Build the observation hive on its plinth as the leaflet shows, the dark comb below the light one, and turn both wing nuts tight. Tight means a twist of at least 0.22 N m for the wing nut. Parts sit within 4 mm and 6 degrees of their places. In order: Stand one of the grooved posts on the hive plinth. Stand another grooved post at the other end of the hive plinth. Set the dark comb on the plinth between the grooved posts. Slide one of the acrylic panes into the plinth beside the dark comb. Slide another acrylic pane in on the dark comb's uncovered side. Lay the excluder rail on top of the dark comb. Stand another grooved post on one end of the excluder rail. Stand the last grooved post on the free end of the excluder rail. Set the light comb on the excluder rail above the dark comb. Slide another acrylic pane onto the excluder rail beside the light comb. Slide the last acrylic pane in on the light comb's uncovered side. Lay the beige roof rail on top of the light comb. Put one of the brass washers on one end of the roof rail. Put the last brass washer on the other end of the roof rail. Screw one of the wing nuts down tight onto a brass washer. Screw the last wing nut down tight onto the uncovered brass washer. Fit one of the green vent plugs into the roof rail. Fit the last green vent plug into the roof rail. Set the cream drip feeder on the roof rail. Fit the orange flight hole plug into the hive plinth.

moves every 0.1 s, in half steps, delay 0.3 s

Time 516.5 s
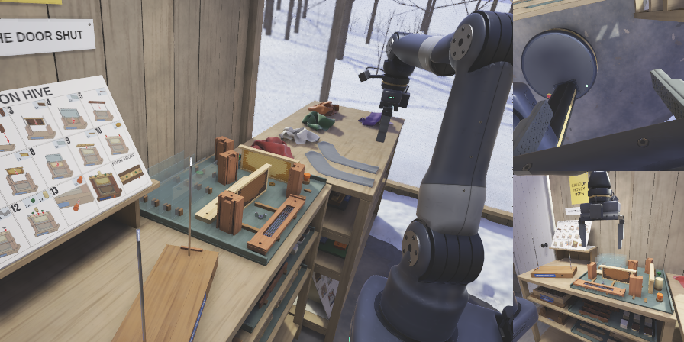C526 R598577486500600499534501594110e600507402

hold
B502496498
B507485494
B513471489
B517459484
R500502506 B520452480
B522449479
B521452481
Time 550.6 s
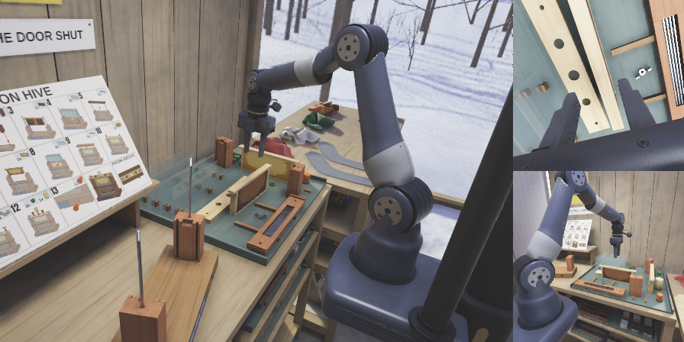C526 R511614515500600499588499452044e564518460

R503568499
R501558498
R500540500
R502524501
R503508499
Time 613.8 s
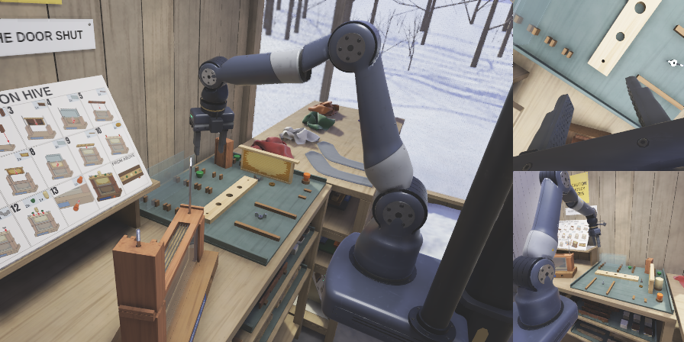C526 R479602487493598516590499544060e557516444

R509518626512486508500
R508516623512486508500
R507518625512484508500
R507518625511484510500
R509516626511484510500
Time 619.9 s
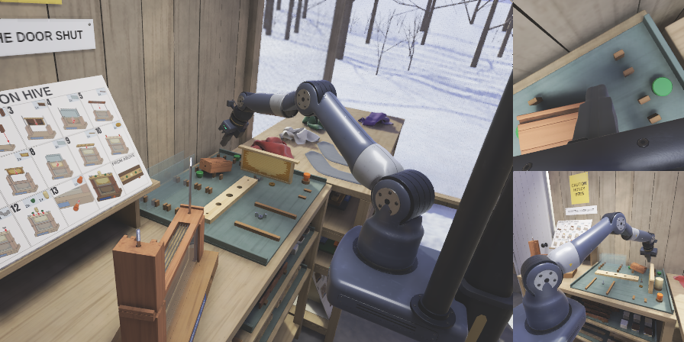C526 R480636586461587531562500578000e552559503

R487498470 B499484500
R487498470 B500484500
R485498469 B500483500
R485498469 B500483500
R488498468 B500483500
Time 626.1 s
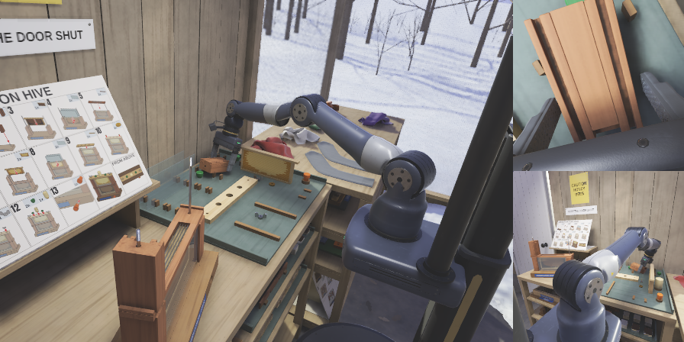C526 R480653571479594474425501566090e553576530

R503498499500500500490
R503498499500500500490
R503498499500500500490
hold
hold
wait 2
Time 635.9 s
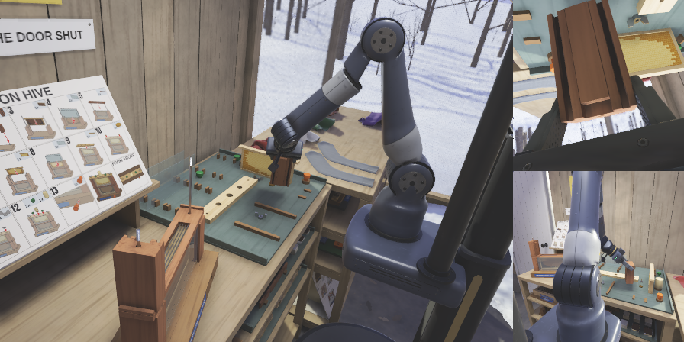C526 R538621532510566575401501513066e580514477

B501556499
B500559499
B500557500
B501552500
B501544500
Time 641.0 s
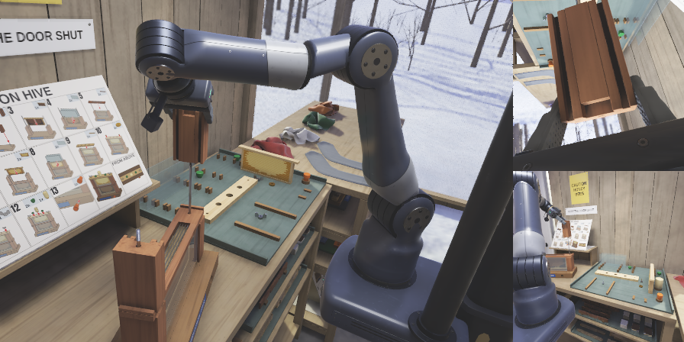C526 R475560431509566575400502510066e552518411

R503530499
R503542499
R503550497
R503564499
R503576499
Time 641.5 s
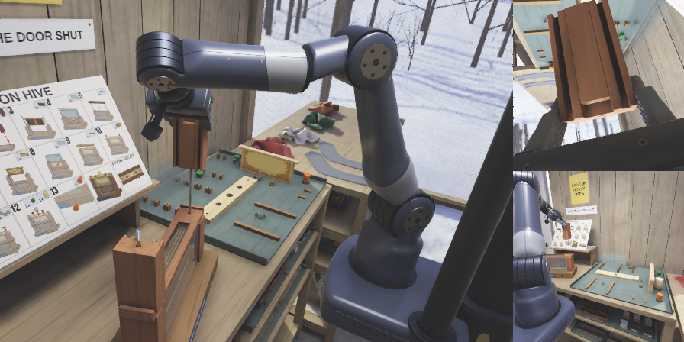C526 R475564431509565575400502510066e551518411

R502578501
R503576499
R503564497
R503548497
R503532497
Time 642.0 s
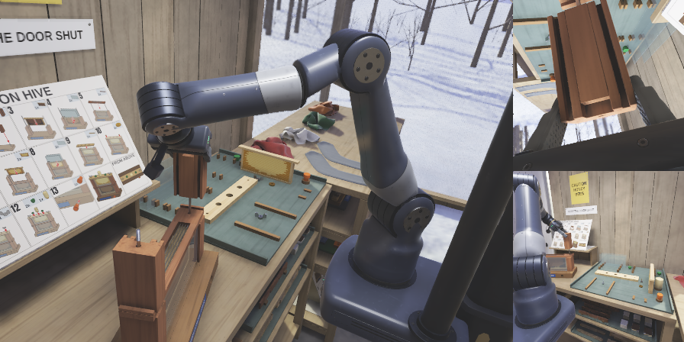C526 R475584431509566575400502510066e549519410

R503520499
R503512499
R502510501
hold
R502502501501500498516
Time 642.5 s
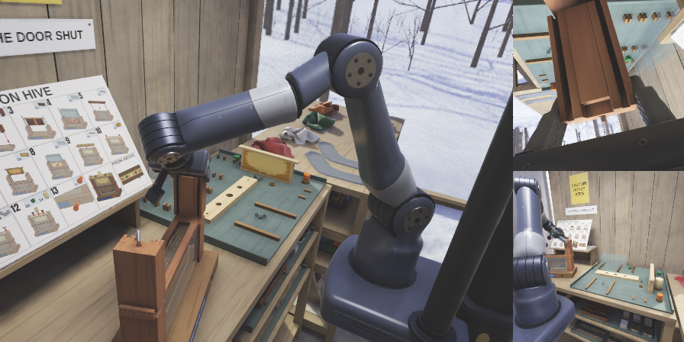C526 R476594431508566575400502510066e546522409

hold
hold
hold
hold
hold
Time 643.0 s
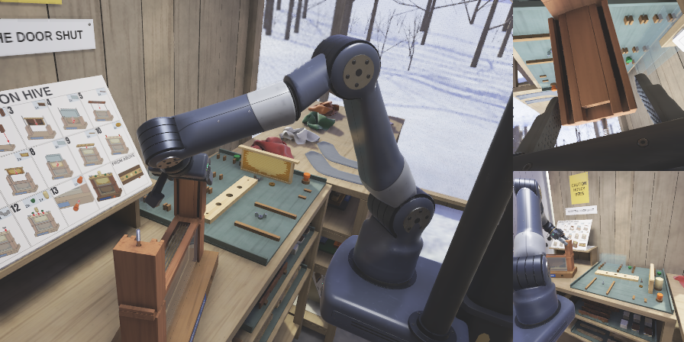C526 R476595431509566575400502510082e545522409

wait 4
R503480492
R500462483
R500454475499502502500
R502454477497504501500
R506464496496508501500
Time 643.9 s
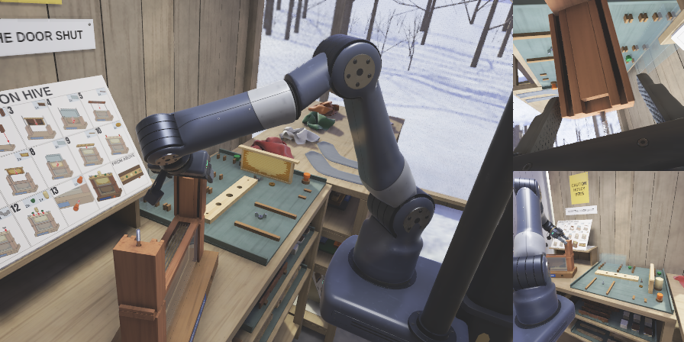C526 R475592429509565575400502510082e545522409

R514482522494514500500
R527490556491524501500
R538492585486534504462
R546494605483540507500
R551498615482544509500
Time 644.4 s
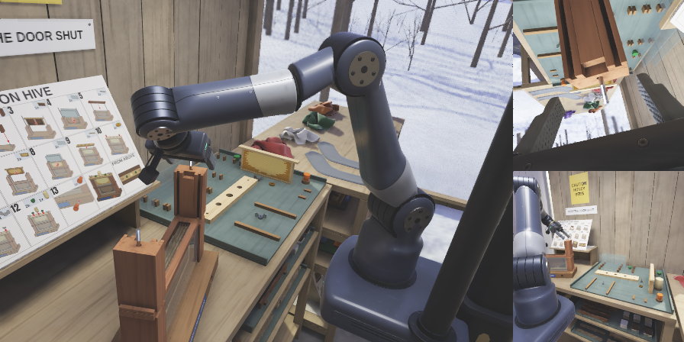C526 R477584429515568571402502518082e547521409

R550498619482544509500
R550498619483544511500
R548498618485544512500
R546498616487544512500
R546502618487544514500
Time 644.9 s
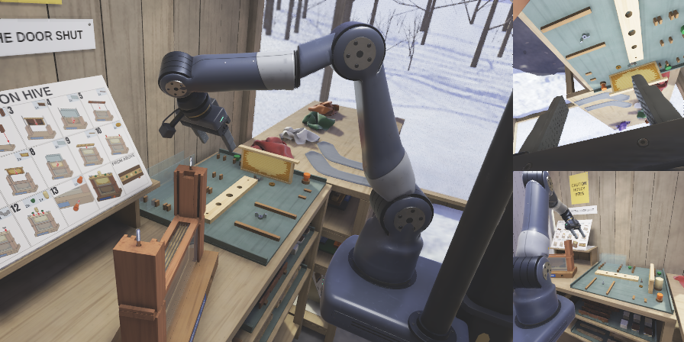C526 R489583459534580549416502555068e551517424

R546508618488544515500
R546514618490544516500
R542516616492542518500
R541520618493542519500
R542526616496544518500
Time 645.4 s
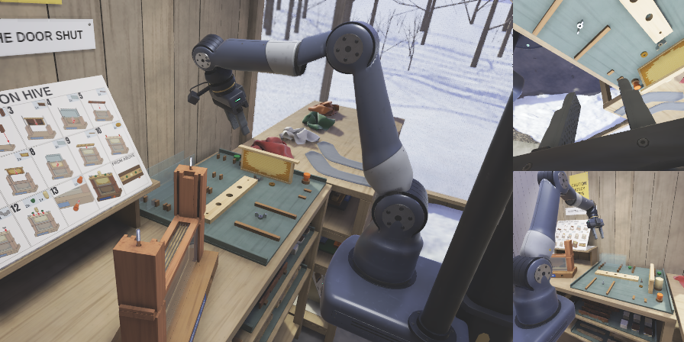C526 R502585491538590522446502584044e555517441

R539530613498542518500
R538534615498542518500
R539536618500542519500
R539536618502542520500
R538536615504542520500
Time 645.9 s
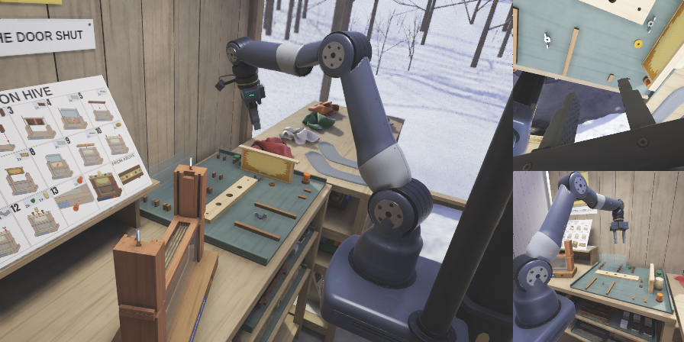C526 R512592523526596503485501599044e556523460

R536536614504542518500
R534538609505540517500
R531540600507536515500
R522534569506528513500
R513528541506518508500
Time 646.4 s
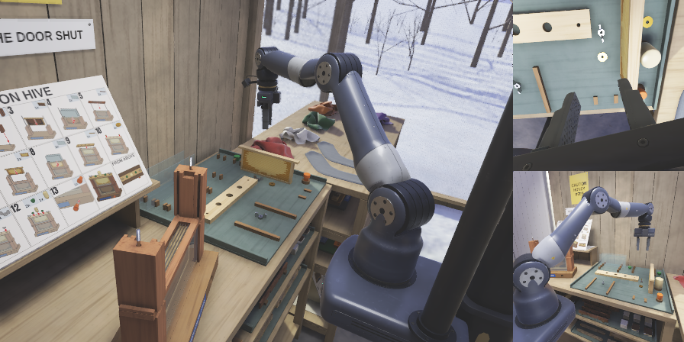C526 R523602556508600497526501597044e560537483

R503514516503508503500
hold
R501498498
hold
hold
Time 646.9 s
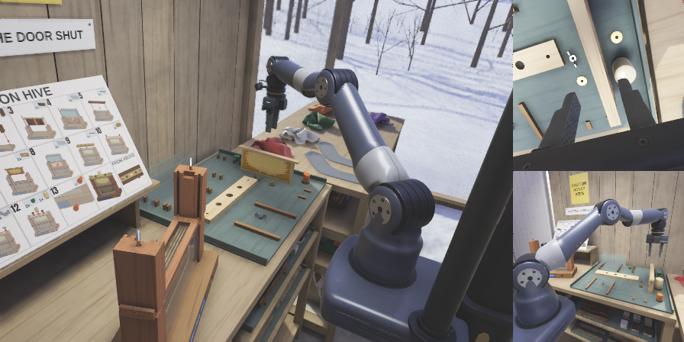C526 R527610570500600499543501590044e563548494

hold
R499498496
R500500494
R500498494
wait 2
R501502498
R501514498
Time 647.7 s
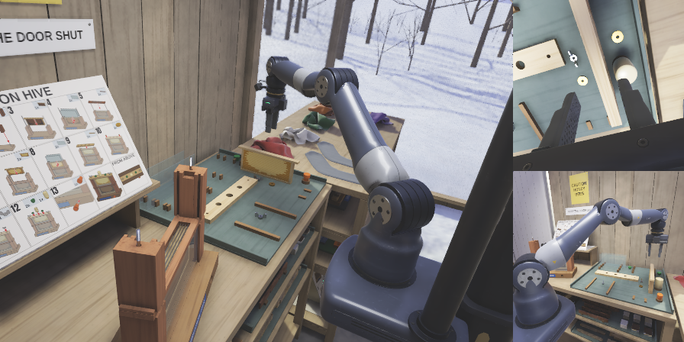C526 R526610569500600499543500590044e562547493

R503528499
R503548499
R501564498
R501572496
R501572498
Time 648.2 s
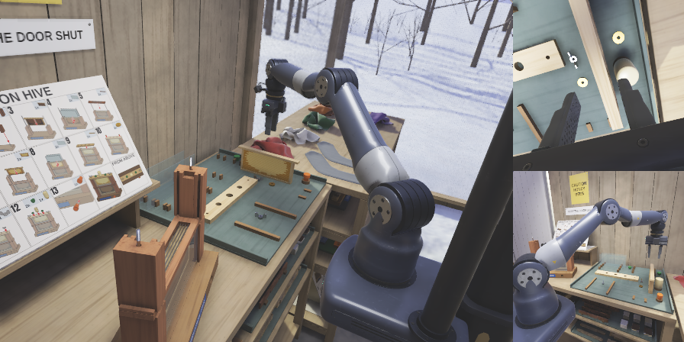C526 R526613569500600499543501590044e562548493

R503566499
R503558499
R501538498
R501522498
R501508498
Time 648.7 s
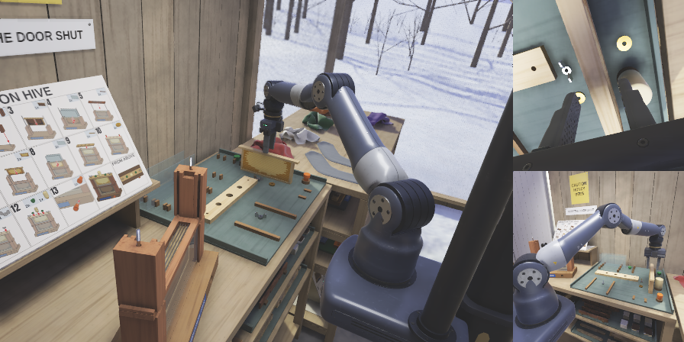C526 R526633569500600499543501590044e561552496

hold
hold
R501496498500500500460
R501496498500500500460
R501498498502500501461
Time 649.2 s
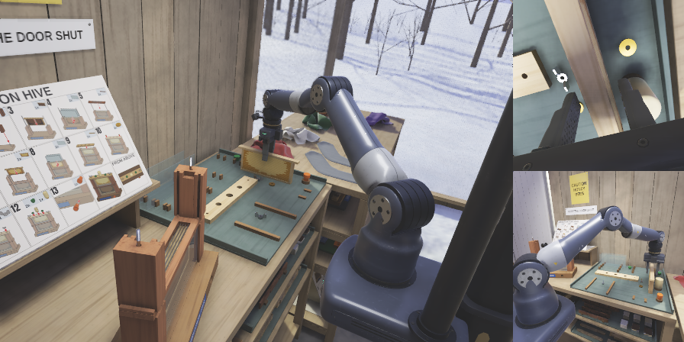C526 R526639569500600499543501590044e561554497

hold
R503498499500500500500
hold
hold
hold
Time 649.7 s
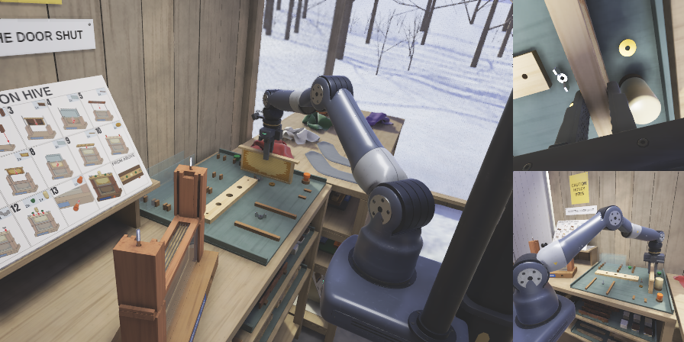C526 R526639569500600500543500590022e561553496

R501498496
R501494496
R501478498
R501460498
R501454498
R503454492500496500500
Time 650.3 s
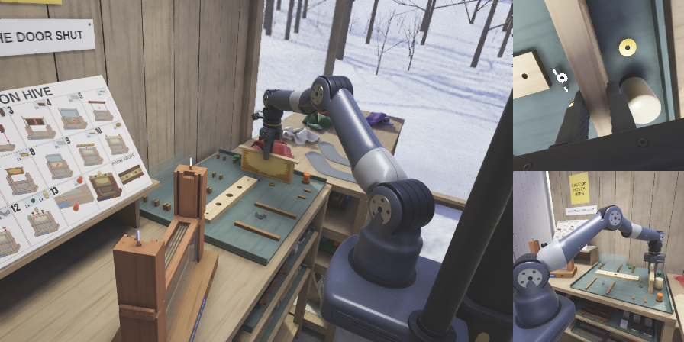C526 R526639569500600500543500590022e561553496

R503458473500490500500
R503464448500486500500
R504462417500478500500
R504456391500472500500
R505452377500468500500
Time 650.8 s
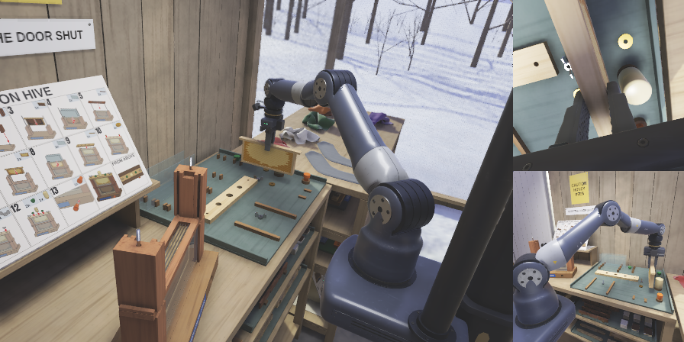C526 R527628567500600500540500592022e562547493

R507454375498468499500
R507456375498468499500
R506456375498466499500
R506454375500466500500
R506456375498468499500
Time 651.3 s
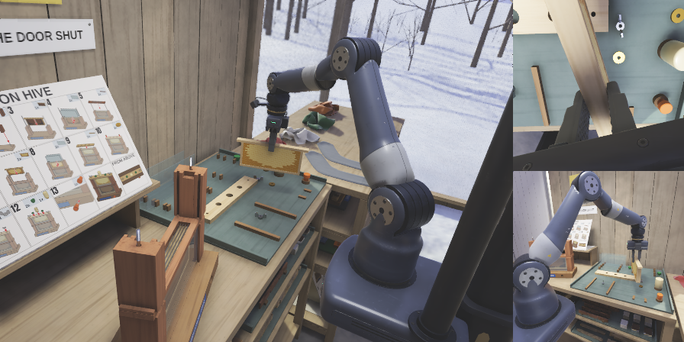C526 R528617538500600500515500599022e567524471

R506456375498468499500
R505456377498468499500
R501454375497466501500
R494454377497466501500
R488452377500466500500
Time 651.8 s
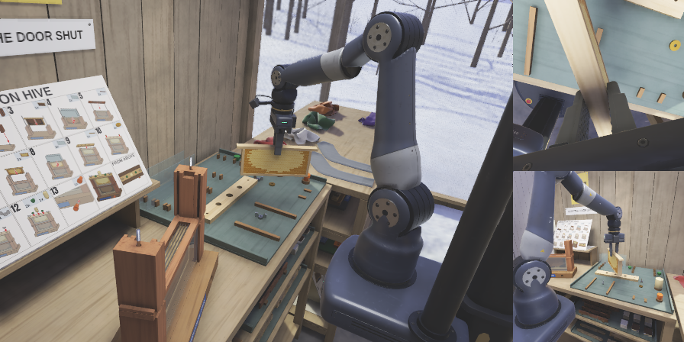C526 R529605504500600500484500599022e577510445

R481452379500466500500
R474452381498466499500
R467450383498464499500
R460448384497464501500
R455450387497466501500
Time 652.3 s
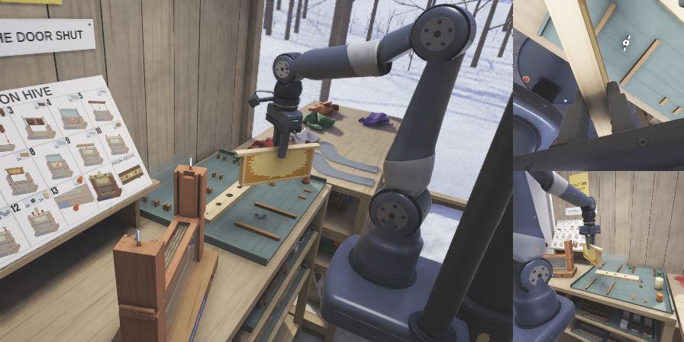C526 R527593471500600501453499588022e593506425

R448450389498466499500
R445450392498466499500
R442448393497466501500
R441448390497464501500
R438450392498464499500
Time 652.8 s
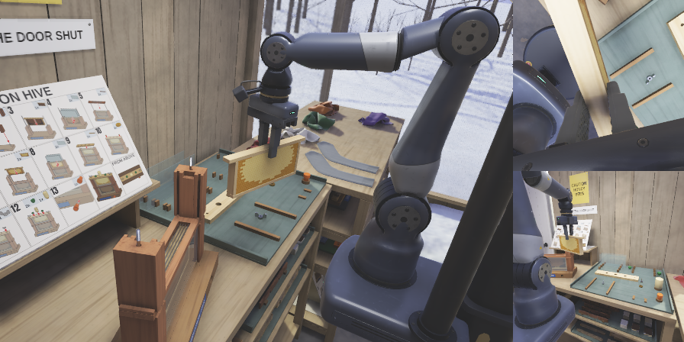C526 R516580439500600501427500568022e598506423

R434452392498464499500
R425458400497464501500
R415464409499466502500
R406478429500468500500
R403494456498472499500
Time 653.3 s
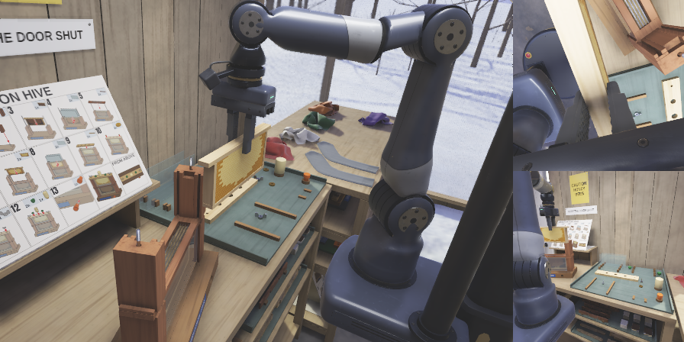C526 R500567410501600500408500540022e583506422

R417512482497480501500
R439528500499490502500
R468548506499496502500
R490566503
R501576503
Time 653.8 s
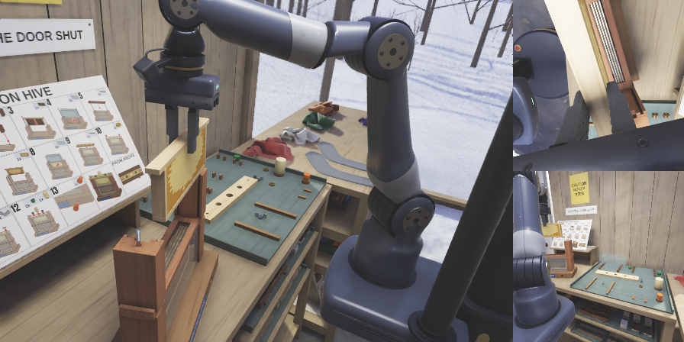C526 R476563393501600500401501513022e557514414

R504580501
R504566501
R504546501
R502524501
hold
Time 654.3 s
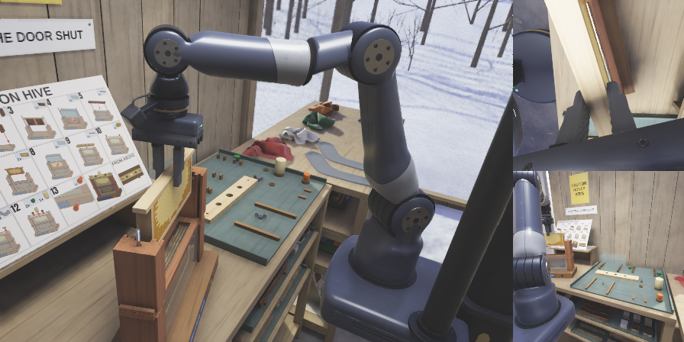C526 R471582394500600499401500511022e554516414

hold
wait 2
R503496503
R504496506
hold
R503498503
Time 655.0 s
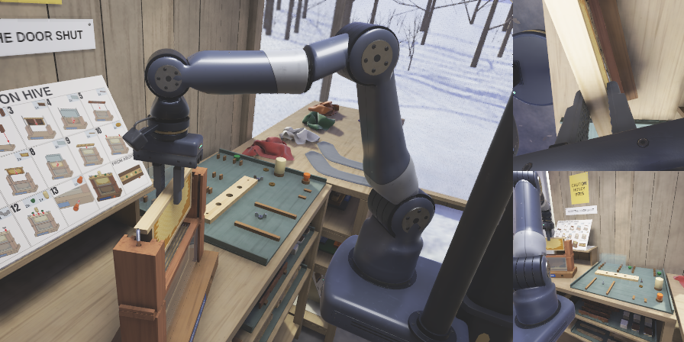C526 R471589394500600499401500512022e553516414

hold
hold
R501502503
R501506503500498500500
R501510503
R501512503
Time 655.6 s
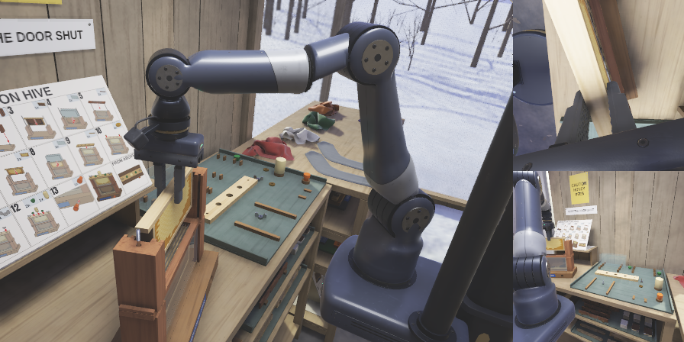C526 R472589394500600499401500512022e553516414

R504510501
R504510501
R502510501
R501510503
R503508503
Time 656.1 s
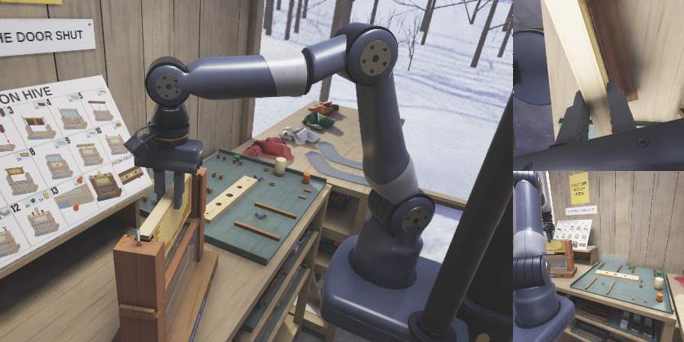C526 R472592394500600500401500511022e553517414

R504506501
R502502501
R502500501500500500512
hold
hold
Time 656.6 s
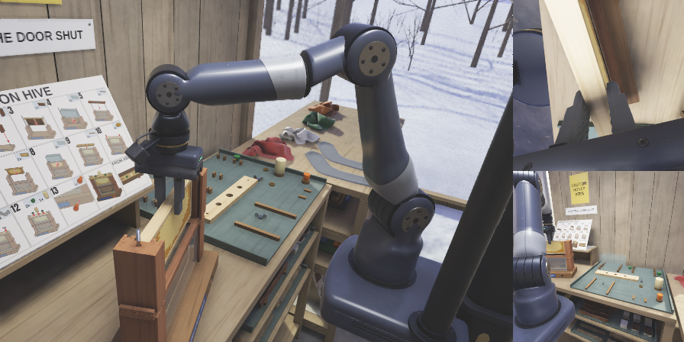C526 R472595394500600500401500511022e552517414

hold
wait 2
R501480503
R501460503
R503452503
R502454507501502503500
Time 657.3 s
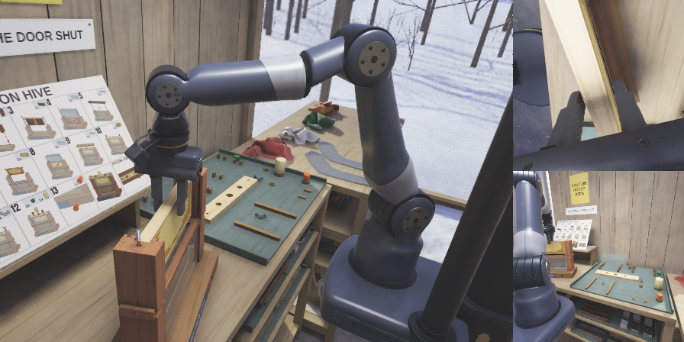C526 R472595394500600500401501511034e552517414

R495464526502504507500
R489472551504506514507
R480474586505508521500
R474472612507510528500
R469470625510510531500
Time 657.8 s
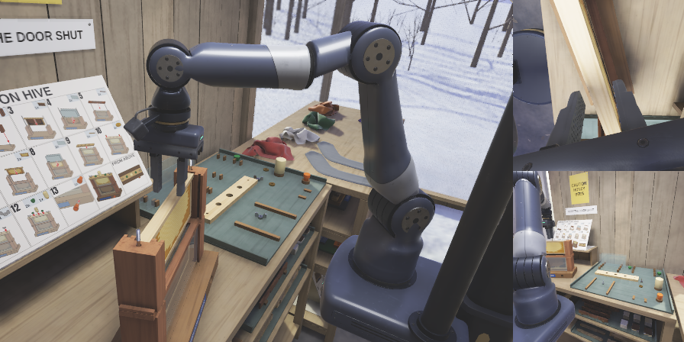C526 R471585396498600500401498512034e554516415

R467472630512510532500
R468480633511512529500
R470490634510512525500
R470502634510512518500
R472518630509512510500
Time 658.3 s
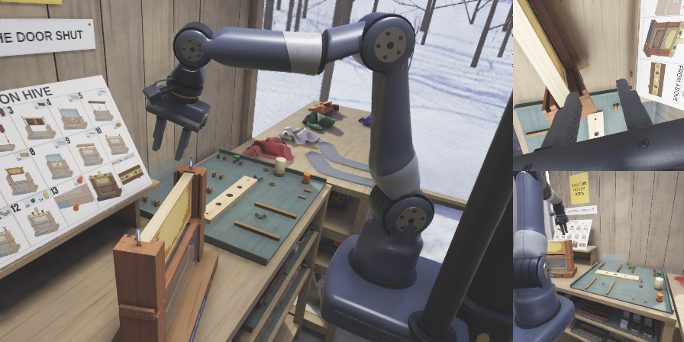C526 R463577426473596509406472520041e563511423

R474534629506512502500
R477550626504510495500
R480562618502510488500
R483570610501510484500
R486580607498510480500
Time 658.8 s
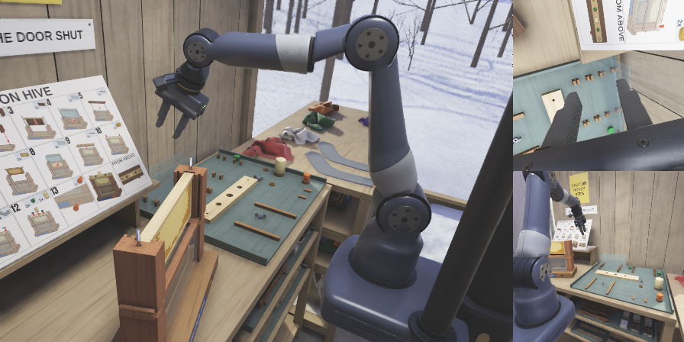C526 R455580462463591519413459527041e558514432

R487582604497510478500
R486582601497510478500
R487584599497510478500
R490580590496508480500
R491570575498506482500
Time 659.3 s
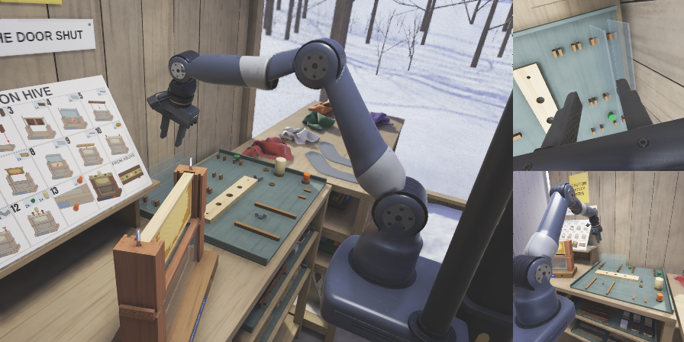C526 R450600492480596521410474535041e539529448

R494556553498506489500
R495540532500504494500
R499516515
hold
R502498501
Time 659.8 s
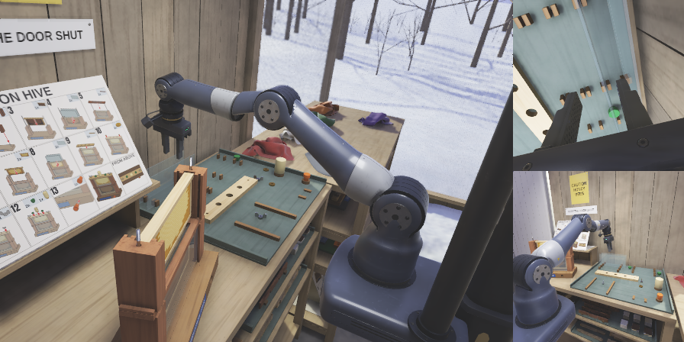C526 R446621514499598518410491543041e522560463

hold
R503502499
R500510500
R500524500
R500540500
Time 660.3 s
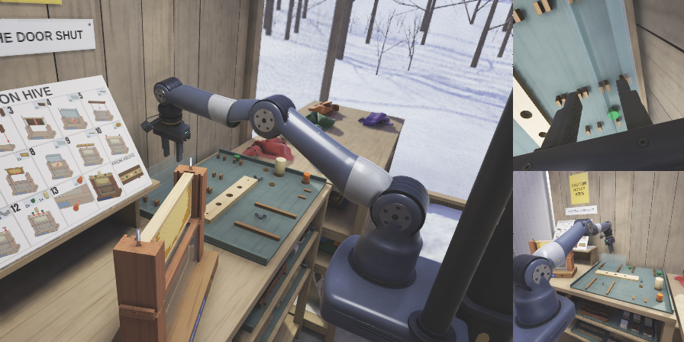C526 R446623516500598519410492543041e520564465

R500544500
R500534500
R500522500
R502508501
hold
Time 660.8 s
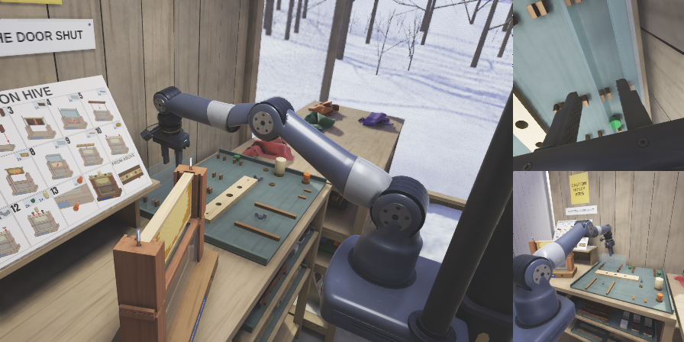C526 R446631516500598519410492543041e520566465

hold
R503498499500500500460
hold
hold
R502498501
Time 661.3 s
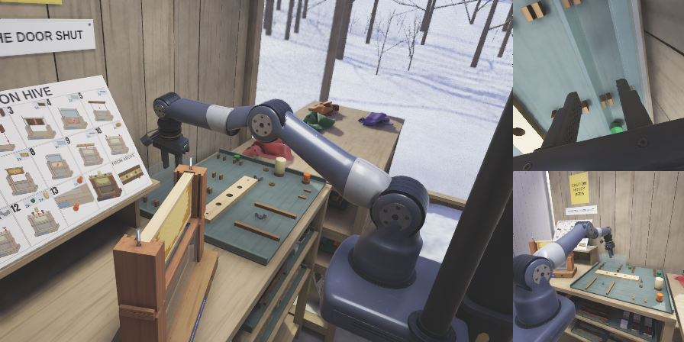C526 R445634517500598519410492543040e519567465

hold
hold
hold
hold
hold
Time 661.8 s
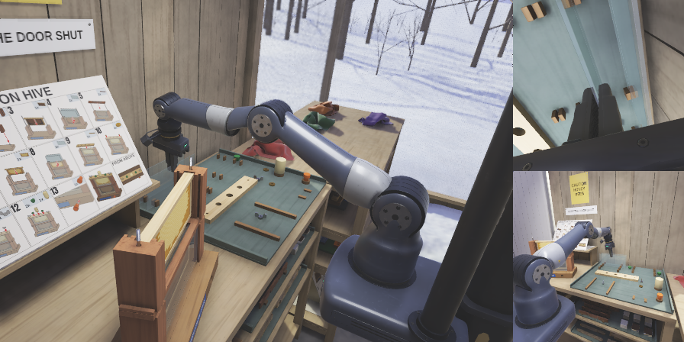C526 R446634516501598519410492543004e519567465

hold
R499482502
R499466502
R500450500501500503500
R503438499
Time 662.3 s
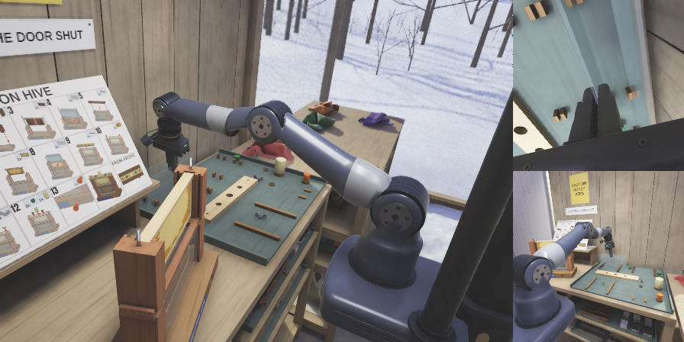C526 R446634516502598518410493543004e519568465

R511414493501500503500
R520394486501498503500
R526380475502496505500
R528378463506494508500
R529382449507492511500
